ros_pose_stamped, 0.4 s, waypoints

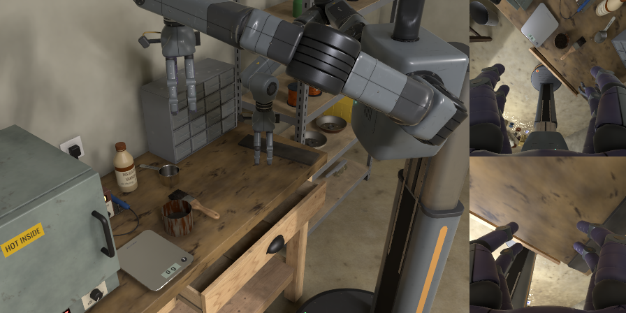R 353 -338 999, 1 0 -100, -14 -99 0, 104, tips 22 -62 176, 22 62 176, -22 62 176, -22 -62 176. L 617 -3 1408, 0 0 -100, 0 -100 0, 151, tips 22 88 176, 22 -88 176, -22 -88 176, -22 88 176. Camera 583 1065 1889, -7 -84 -54, -99 10 -2
right_pose: {position: {x: 0.3529, y: -0.3375, z: 0.9993}, orientation: {x: -0.997, y: 0.072, z: -0.004, w: 0.001}}
right_gripper: {position: 0.1044}
right_thumb: {thumb_x: 0.0224, thumb_y: -0.0618, thumb_z: 0.1760}
right_index: {index_x: 0.0221, index_y: 0.0618, index_z: 0.1760}
right_middle: {middle_x: -0.0221, middle_y: 0.0617, middle_z: 0.1761}
right_ring: {ring_x: -0.0221, ring_y: -0.0616, ring_z: 0.1758}
left_pose: {position: {x: 0.6168, y: -0.0031, z: 1.4077}, orientation: {x: 1.000, y: 0.000, z: -0.001, w: 0.000}}
left_gripper: {position: 0.1513}
left_thumb: {thumb_x: 0.0221, thumb_y: 0.0876, thumb_z: 0.1759}
left_index: {index_x: 0.0221, index_y: -0.0876, index_z: 0.1759}
left_middle: {middle_x: -0.0221, middle_y: -0.0876, middle_z: 0.1759}
left_ring: {ring_x: -0.0221, ring_y: 0.0877, ring_z: 0.1759}

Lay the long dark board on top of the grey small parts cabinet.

right_pose: {position: {x: 0.2824, y: -0.4839, z: 0.9803}, orientation: {x: -0.965, y: 0.260, z: 0.000, w: 0.001}}
right_gripper: {position: 0.1040}
right_thumb: {thumb_x: 0.0223, thumb_y: -0.0611, thumb_z: 0.1754}
right_index: {index_x: 0.0221, index_y: 0.0618, index_z: 0.1756}
right_middle: {middle_x: -0.0221, middle_y: 0.0614, middle_z: 0.1753}
right_ring: {ring_x: -0.0221, ring_y: -0.0619, ring_z: 0.1758}
left_pose: {position: {x: 0.6170, y: -0.0027, z: 1.4076}, orientation: {x: 1.000, y: 0.000, z: 0.000, w: 0.000}}
